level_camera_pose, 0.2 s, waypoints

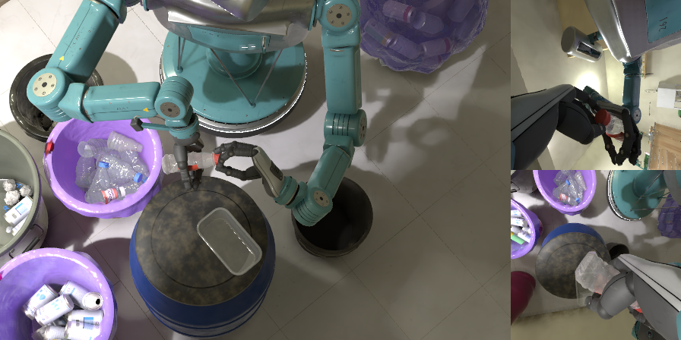R -65 1556 484, 7 47 -88, 28 84 47, 9, tips 14 32 121, 21 64 123, 4 46 124. L -1 1519 520, -99 16 4, 11 79 -60, 8, tips 14 -37 122, 25 -71 126, 5 -49 118. Camera 2366, 5 95 32, 100 -5 0
R484889371507547412528584547009t500500500i500500500m500500500 L500880380401516504511579440008t500500500i500500500m500500500

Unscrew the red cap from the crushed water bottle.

R483888371508547412529583547000t501508499i500499500m500492496 L500880380401516504511582444001t512469483i495534486m501497502
